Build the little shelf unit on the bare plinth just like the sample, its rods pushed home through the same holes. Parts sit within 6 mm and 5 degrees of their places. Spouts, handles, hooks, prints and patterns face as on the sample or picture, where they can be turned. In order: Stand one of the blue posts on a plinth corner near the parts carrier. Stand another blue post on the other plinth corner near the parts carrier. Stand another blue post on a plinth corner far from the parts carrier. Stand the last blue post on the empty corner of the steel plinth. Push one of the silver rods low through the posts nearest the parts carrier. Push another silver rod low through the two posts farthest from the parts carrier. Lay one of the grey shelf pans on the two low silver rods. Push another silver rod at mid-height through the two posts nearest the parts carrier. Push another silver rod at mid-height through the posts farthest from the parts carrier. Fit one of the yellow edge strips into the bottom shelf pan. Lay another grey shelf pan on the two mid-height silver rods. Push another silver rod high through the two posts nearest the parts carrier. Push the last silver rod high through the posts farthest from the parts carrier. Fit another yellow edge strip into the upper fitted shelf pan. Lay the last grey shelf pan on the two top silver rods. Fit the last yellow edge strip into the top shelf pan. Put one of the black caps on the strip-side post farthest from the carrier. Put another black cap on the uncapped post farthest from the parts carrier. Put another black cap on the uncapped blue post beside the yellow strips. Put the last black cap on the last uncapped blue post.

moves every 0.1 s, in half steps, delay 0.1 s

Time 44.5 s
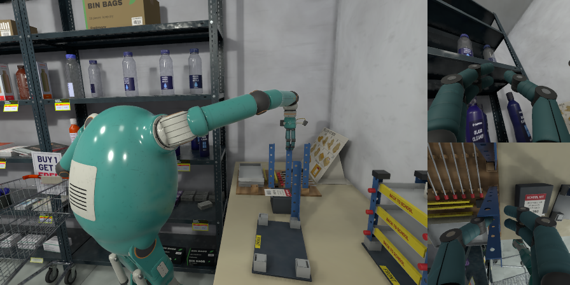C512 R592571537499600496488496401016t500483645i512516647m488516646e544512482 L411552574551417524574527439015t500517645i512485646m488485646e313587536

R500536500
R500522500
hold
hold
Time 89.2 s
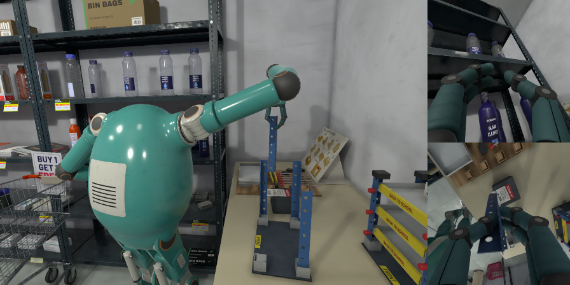C512 R566538515503600496584495446000t500494644i512507646m488507646e559497443 L410552579546417532583527451015t500517645i512485646m488485646e319587526

R399500463498516502500
R407498464500516502500
R427498474500512504500
R450498483498508504500
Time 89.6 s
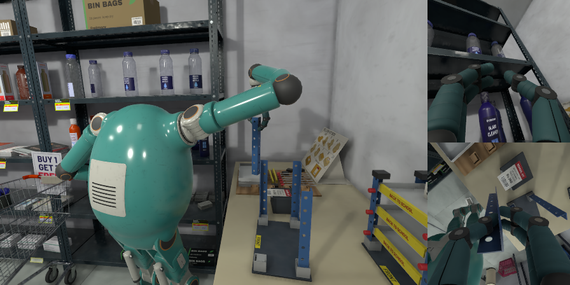C512 R545538507503600496577495436000t500494644i512507646m488507646e558499437 L410552579546417532583527451015t500517645i512485646m488485646e319587526

R474500493
hold
hold
hold
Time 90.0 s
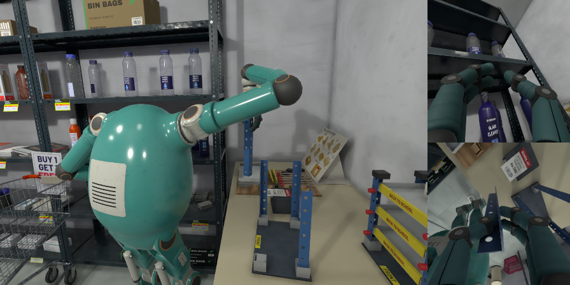C512 R540539505502600495575495435000t500494644i512507646m488507646e558499437 L410552579546417532583527451015t500517645i512485646m488485646e319587526

B498500497
B495502489
B489505478
B483508465
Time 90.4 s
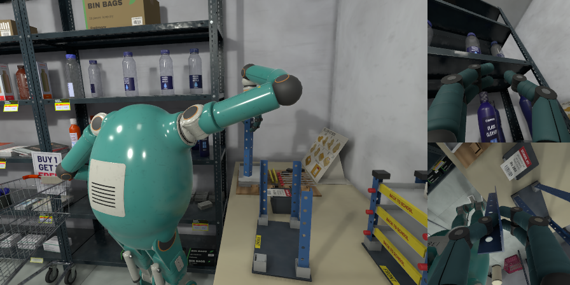C512 R540539502501600494574495433000t500494644i512507646m488507646e554499432 L412552579547417531581527449015t500517645i512485646m488485646e318587528

Rt500522486m500480489 B477510454
B472512443
R498498498 B469514435
B467516430
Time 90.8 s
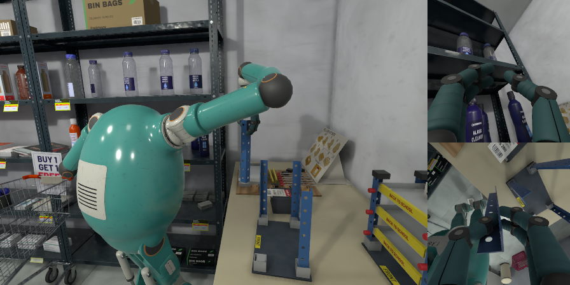C512 R532539478500600494563496423000t500494644i512507646m488507646e533499405 L416552574551417523573527437015t500517645i512485646m488485646e317587539

B465517426
B463518423
B464518425
B465517427
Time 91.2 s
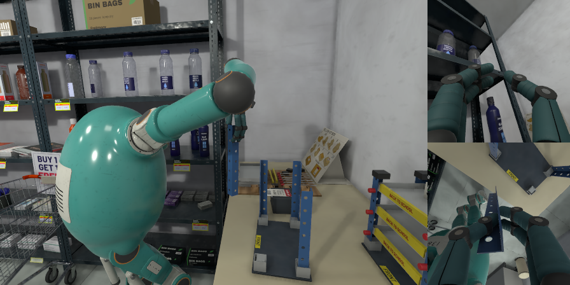C512 R513539447499600495544496410000t500494644i512507646m488507646e497499375 L421552566555417511557527423015t500517645i512485646m488485646e317587554

B468515432
B471514438
B474512446
B479509457
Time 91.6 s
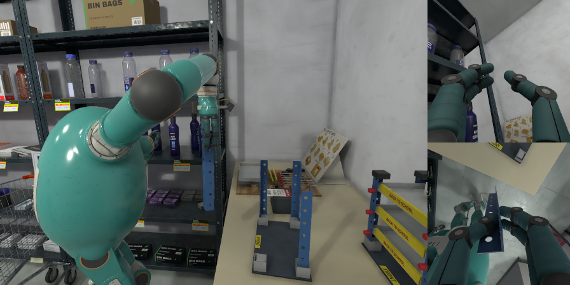C512 R490539423498600495526496403000t500494644i512507646m488507646e463499356 L425552558556417500541527413015t500517645i512485646m488485646e320587566

B484507468
B491504481
B497501493
R504500500500500500500
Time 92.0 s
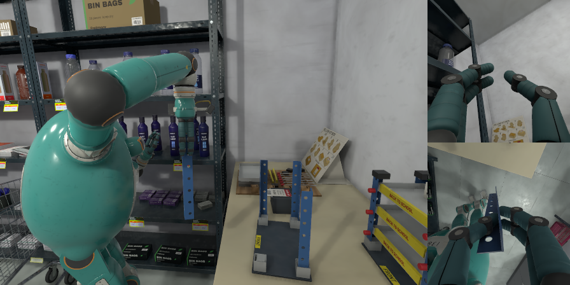C512 R479538414498600495517496402000t500494644i512507646m488507646e451499351 L425552554556417495533527410015t500517645i512485646m488485646e321587570

hold
hold
hold
hold
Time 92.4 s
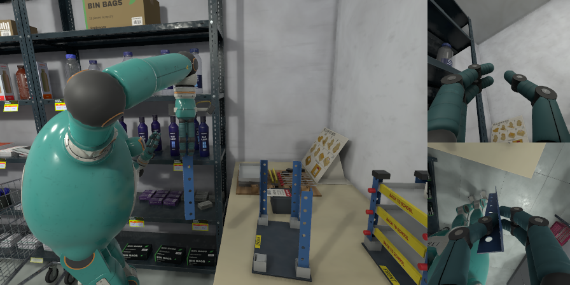C512 R480539414498600495518496402000t500494644i512507646m488507646e451500351 L426552554556417495533527410015t500517645i512485646m488485646e321587570

hold
R504500500
R518498500500502500500
R540498497500506500500
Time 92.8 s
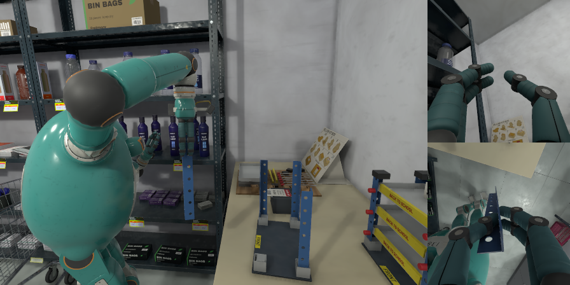C512 R481539414498600495517496402000t500494644i512507646m488507646e451499351 L426552554556417495533527410015t500517645i512485646m488485646e321587570

R570500496500512500500
R592500496500514500500
R602500495500516500500
R606500493500518500500
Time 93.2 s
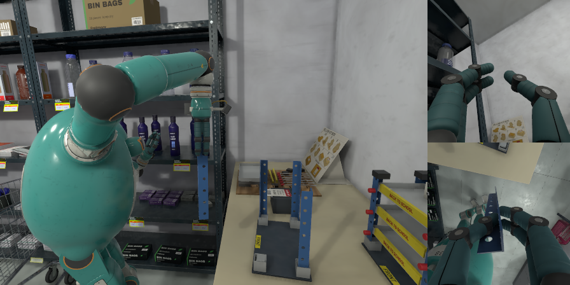C512 R497539414497600495509496400000t500494644i512507646m488507646e458496357 L426552554556417495533527410015t500517645i512485646m488485646e321587570

R608500493500518500500
R610500493500518498500e545480551
R610504495500518498500e549482557
R604512495500518498500e545490557
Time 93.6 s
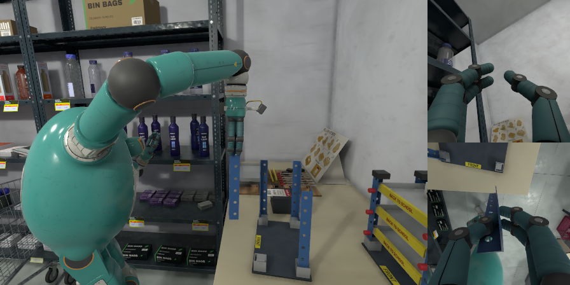C512 R520539413496600496495496400000t500494644i512507646m488507646e468492368 L426552554556417495533527410015t500517645i512485646m488485646e321587570

R576546496500520498500
R544578497500522498500
R518590496500518500500
R504586496500512500500
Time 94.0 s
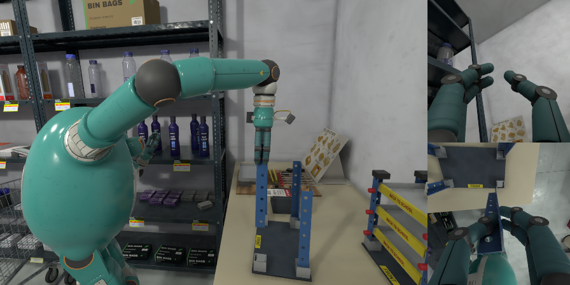C512 R534551412495600497480496402000t500494644i512507646m488507646e474496373 L426552554556417496533527410015t500517645i512485646m488485646e321587570

R500566496
R498544496
R498520498
R498506500
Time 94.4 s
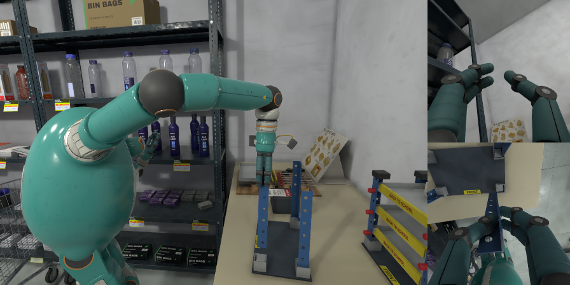C512 R535564411495600497477496403000t500494644i512507646m488507646e475499372 L426552554556417495533527410015t500517645i512485646m488485646e321586570

hold
hold
hold
Rt500522487i500480489m500479489
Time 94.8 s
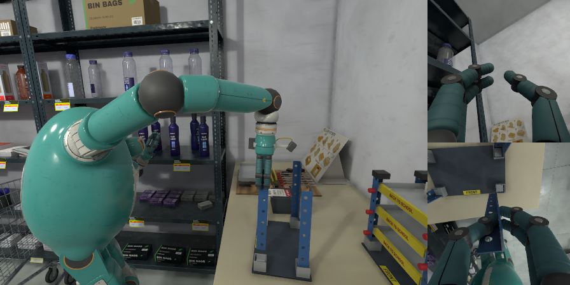C512 R534565412495600497477496403000t500494644i512507646m488507646e475499372 L426552554556417495533527410015t500517645i512485646m488485646e321586570

hold
R502498502
hold
hold
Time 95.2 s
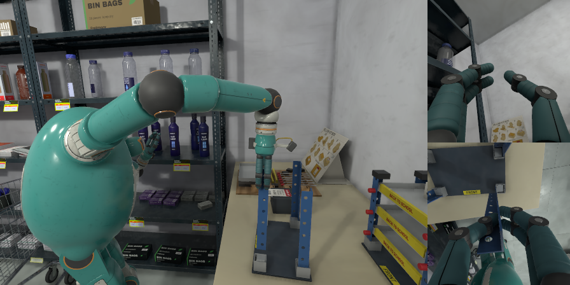C512 R535565412495600497477496403000t500494644i512507646m488507646e475499372 L426552554556417495533527410015t500517645i512485646m488485646e321587570

R500498500500502500500
hold
R496500494
R492500484498500498500
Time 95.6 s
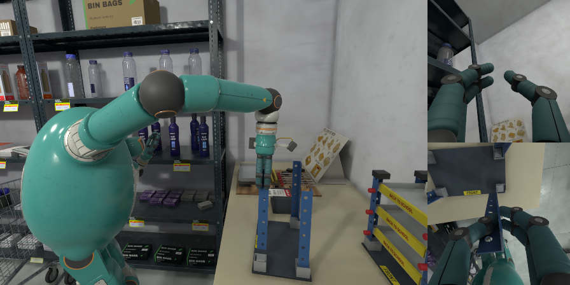C512 R535565412495600497476496403000t500494644i512507646m488507646e475499372 L426552554556417495533527410015t500517645i512485646m488485646e321587570

R487502472498502498500
R483502466498504498500
R485506472
R494508486498502500500
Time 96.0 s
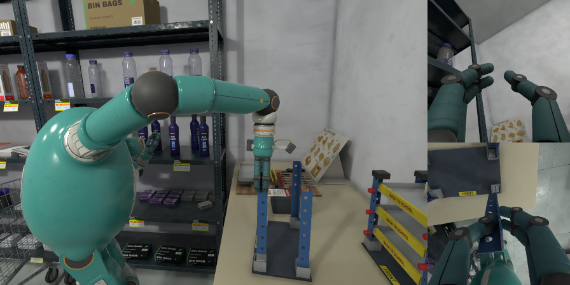C512 R532565406496600496474495404000t500494644i512507646m488507646e471500367 L426552554556417495533527410015t500517645i512485646m488485646e321586570

R498508496
R500506500
R500508500
R500510500
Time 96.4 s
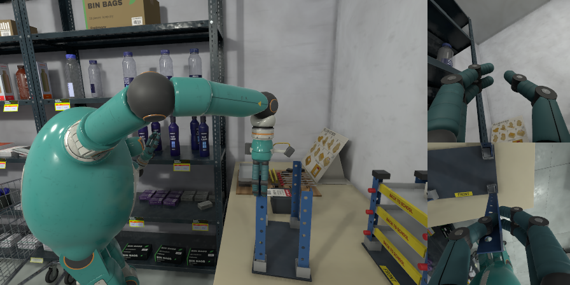C512 R531567405496600495474494404000t500494644i512507646m488507646e471500367 L426552554556417495533527410015t500517645i512485646m488485646e321587570

R500510500
R500510500
R498510500
hold
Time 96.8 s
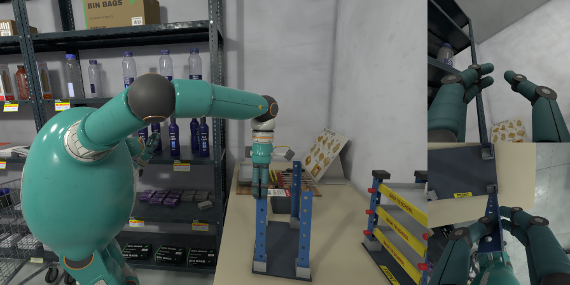C512 R531570405496600495474494404000t500494644i512507646m488507646e471501367 L426552554556417495533527410015t500517645i512485646m488485646e321587570

hold
hold
R500506500
R500516500e502500502
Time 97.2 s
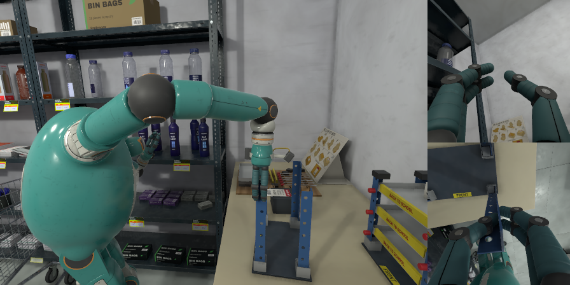C512 R531571405496600495474494404000t500494644i512507646m488507646e471501367 L426552554556417495533527410015t500517645i512485646m488485646e321586570

R500520500e504496506
R500520502e506500506
R500520500
R500518498
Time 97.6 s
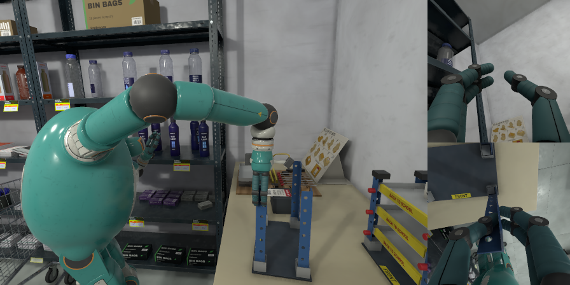C512 R531576405496600495474494404000t500494644i512507646m488507646e472501367 L426552554556417496533527410015t500517645i512485646m488485646e321587570

R500508500
R500502500
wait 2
R500502500t500511494i500490495m500489495
Rt500499500i500499500m500499500
Rt500499500i500501500m500501500
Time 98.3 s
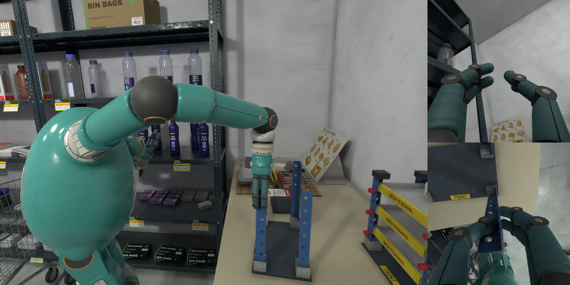C512 R531577405496600495474494404000t500493645i512507646m488507646e472501367 L426552554556417495533527410015t500517645i512485646m488485646e321587570

Rt500498500i500503500m500503500
Rt500497500i500504500m500504500
Rt500493500i500507500m500507500
Rt500493500
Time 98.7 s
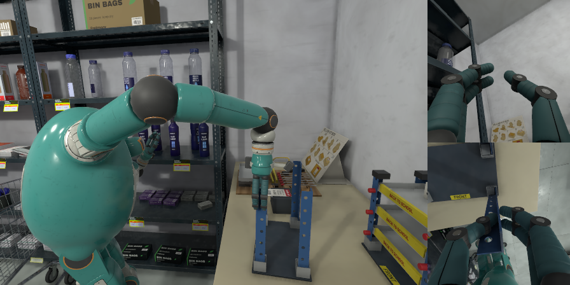C512 R531577405496600495474494404003t500490645i512510646m488510646e472502367 L426552554556417496533527410015t500517645i512485646m488485646e321587570

hold
Ri500503501
hold
Rt500499501
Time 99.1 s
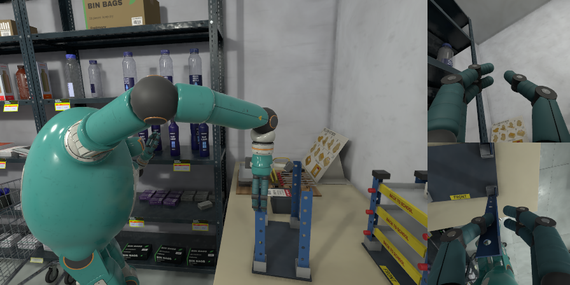C512 R531577405496600495474494404014t500484645i512515646m488515646e472502367 L426552554556417495533527410015t500517645i512485646m488485646e321587570

hold
hold
hold
R500492500
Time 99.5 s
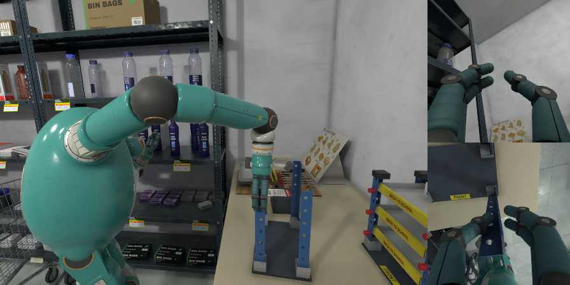C512 R531577405496600495474494404016t500483646i512516647m488516646e472502367 L426552554556417495533527410015t500517645i512485646m488485646e321587570

R500478500
R500462500
R500450500
R500442500
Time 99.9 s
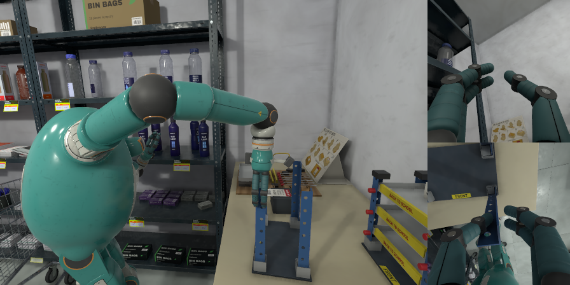C512 R531571405496600495474494404016t500483646i512516647m488516646e471500367 L426552554556417495533527410015t500517645i512485646m488485646e321587570

R500440500500498500500
R500444514500484502500
R501452538500458504500
R503462558500440504500
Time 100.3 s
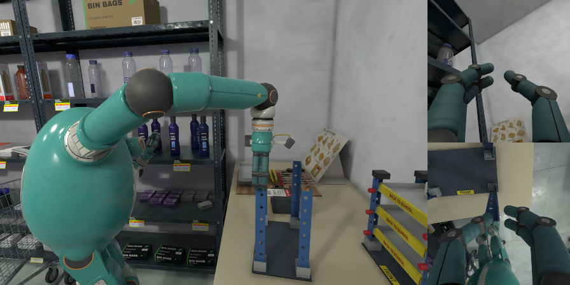C512 R531559407496600495482494402016t500483646i512516647m488516646e472497369 L426552554556417495533527410015t500517645i512485646m488485646e321587570

R504470566500430504500e525480543
R504478560500436504500
R503484542500452504500
R501494526500472504500
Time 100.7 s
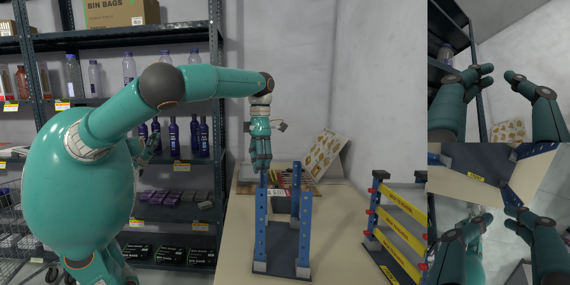C512 R532552420496600493529494405016t500483646i512516647m488516646e476494377 L426552554556417495533527410015t500517645i512485646m488485646e321586570

R500496510500490500500
R500498500500498500500
R500500498
R500502500500500500500
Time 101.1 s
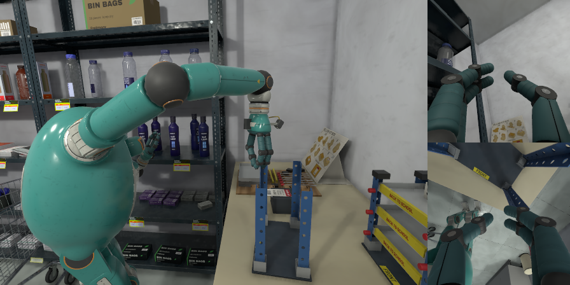C512 R532552421495600492538495407016t500483646i512516647m488516646e477494378 L426552554556417496533527410015t500517645i512485646m488485646e321586570

B501500503
B504498512
B509496524
B514494537
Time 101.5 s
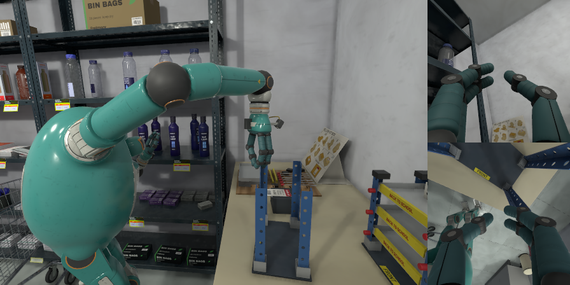C512 R534552425496600492540494408016t500483646i512516647m488516646e482494381 L424552555556417497535527411015t500517645i512485646m488485646e320586568

B517493548
B521492558
B524491566
B526490571
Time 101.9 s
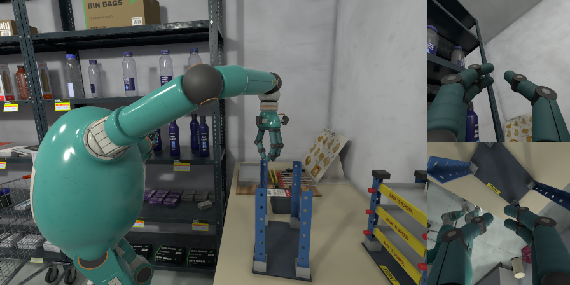C512 R548552449497600492553494416016t500483646i512516647m488516646e505494399 L420552561556417505549527417015t500517645i512485646m488485646e313586556

B527490574
B527490576
B527490575
B525490571
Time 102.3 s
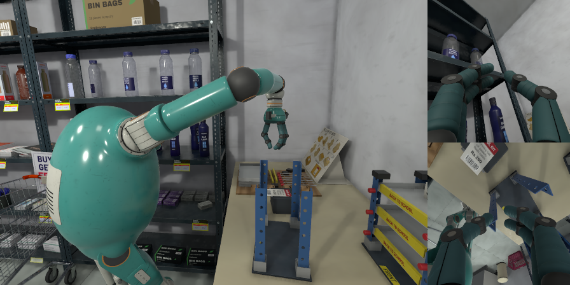C512 R561552487499600491571495430016t500483646i512516647m488516646e530494429 L411552567553417518566528430015t500517645i512485646m488485646e308586539

B524491567
B521492560
B518493550
B514494539
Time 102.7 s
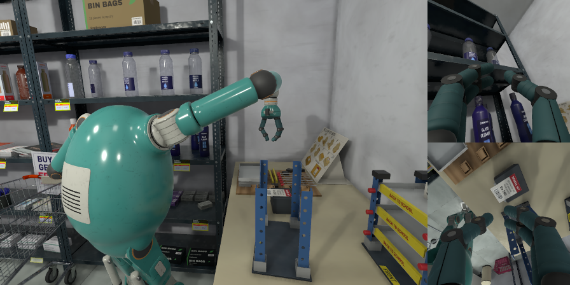C512 R565552522500600491583494445016t500483646i512516647m488516646e544494457 L402552571549417528578528444015t500517645i512485646m488485646e306586524

R498498498 B510496527
B505498515
hold
hold
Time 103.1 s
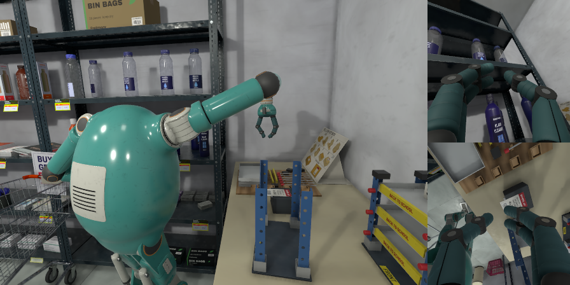C512 R564552535501600491587494451016t500483646i512516647m488516646e548494466 L399552573547417531582527450015t500517645i512485646m488485646e307586520

hold
hold
hold
hold
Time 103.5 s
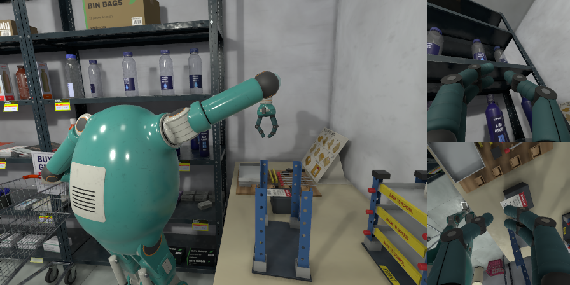C512 R564552534501600491587494451016t500483646i512516647m488516646e548494466 L399552572547417531582527450015t500517645i512485646m488485646e307586520

hold
R504514510500484500500t500497500i500503500m500503501
R509534520498464500500
R517556532496442502500
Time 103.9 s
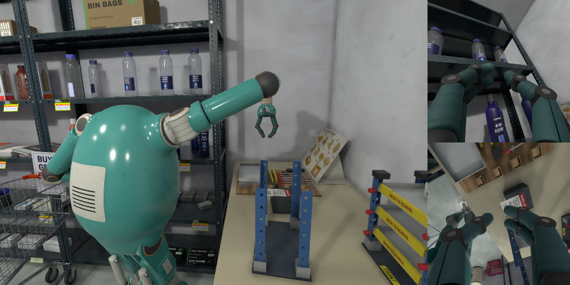C512 R565554535502600491591495458018t500482646i512517647m488517647e548496468 L399552572547417531582527450015t500517645i512485646m488485646e307586520

R523572537494426502500m500502500
R529584537494416500500
R533588535496412498500e503536544
R537590533496410498500e501538542
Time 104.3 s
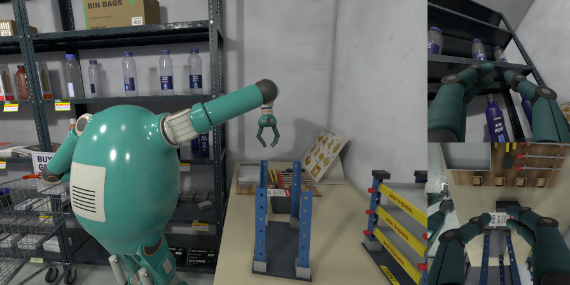C512 R570570543507599489599495513022t500480646i512519647m488519647e549503478 L399552572547417531582527450015t500517645i512485646m488485646e307586520

R537588531494410496500e501542538
R537590531496410496500e503548534
R537592533496410496500e503552530
R537586533498410494500e501552526
